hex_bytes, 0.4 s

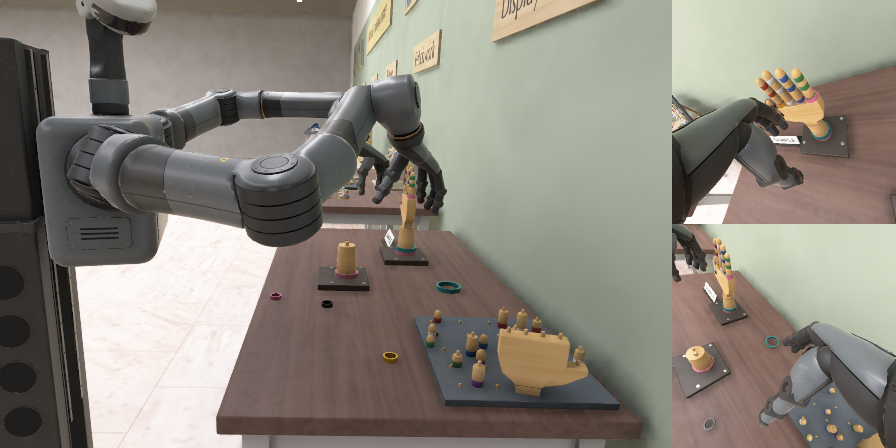R 137 171 950, -25 95 21, 86 11 50, 96, tips 17 -13 122, 29 106 123, 6 107 125, -18 107 121. L 111 214 1338, 0 100 -1, -81 0 -59, 67, tips 17 -4 123, 27 -88 124, 6 -88 125, -16 -88 121. Base. Camera 1156, 1 23 97, 100 -3 0

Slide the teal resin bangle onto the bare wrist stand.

8F495F8EB7D96CF8EA0008008008008008008008008008008008008008008008008008008004BC800800800800800800800800800800800800800800800
